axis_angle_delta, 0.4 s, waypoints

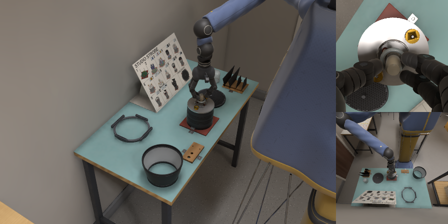R 573 -340 947, 0 0 -100, 81 58 0, 25, tips 0 -25 177, 15 22 177, -15 23 178. Base. Camera -36 996 2070, 40 -65 -65, -85 -52 0

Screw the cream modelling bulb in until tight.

position: 0.2 -0.1 0.1; rotation: 0.00 0.00 1.00 44.7; gripper: 2.7; thumb: 0.0 -0.1 0.0; index: 0.0 0.2 0.0; middle: 0.0 0.1 0.0
base: 0.0 0.0 0.0
